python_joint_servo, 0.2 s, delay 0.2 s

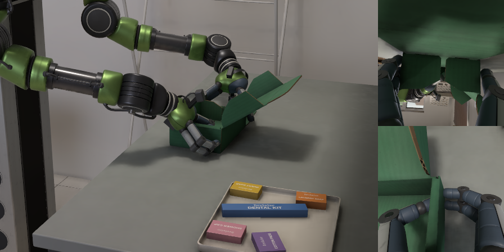R joints -14 -22 101 59 -33 52, 470 -96 15, 77 1 -64, -6 -100 -8, 5, tips 0 -11 126, 12 11 130, -12 11 130. L joints 13 -8 89 66 -62 159, 443 103 28, -8 -83 -56, 99 -10 1, 126, tips 0 81 142, 12 -72 145, -12 -75 146. Torso joints 718. Base. Camera 702 -1410 558, -21 91 -35, 97 23 2
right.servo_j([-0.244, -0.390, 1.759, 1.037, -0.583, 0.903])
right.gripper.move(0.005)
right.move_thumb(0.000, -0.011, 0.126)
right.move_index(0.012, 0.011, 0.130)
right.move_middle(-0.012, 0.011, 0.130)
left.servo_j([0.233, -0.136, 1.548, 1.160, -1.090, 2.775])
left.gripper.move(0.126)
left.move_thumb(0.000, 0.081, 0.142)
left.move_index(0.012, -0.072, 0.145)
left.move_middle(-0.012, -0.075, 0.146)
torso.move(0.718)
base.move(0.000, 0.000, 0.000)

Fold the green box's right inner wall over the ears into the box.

right.servo_j([-0.249, -0.390, 1.752, 1.051, -0.572, 0.887])
right.gripper.move(0.000)
right.move_thumb(0.000, -0.004, 0.124)
right.move_index(0.012, -0.002, 0.120)
right.move_middle(-0.012, -0.003, 0.121)
left.servo_j([0.260, -0.120, 1.551, 1.154, -1.136, 2.772])
left.move_thumb(0.000, 0.079, 0.143)
left.move_index(0.012, -0.074, 0.145)
left.move_middle(-0.012, -0.076, 0.146)
